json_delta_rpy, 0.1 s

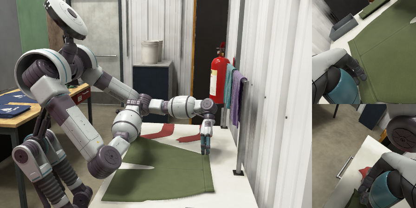R 393 221 862, 0 0 -100, 0 100 0, 0, tips 21 54 150, 30 69 154, 6 69 152. L 812 118 844, 0 -5 -100, 0 100 -5, 57, tips 21 -19 153, 30 -97 155, 5 -96 155. Base. Camera 729 -1372 1502, -13 96 -26, 99 13 0

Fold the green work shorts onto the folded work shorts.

{"left": {"position": {"x": -0.1, "y": 0.5, "z": -2.1}, "rotation": {"roll": -0.3, "pitch": 0.0, "yaw": 0.0}, "grip": 0.47}}
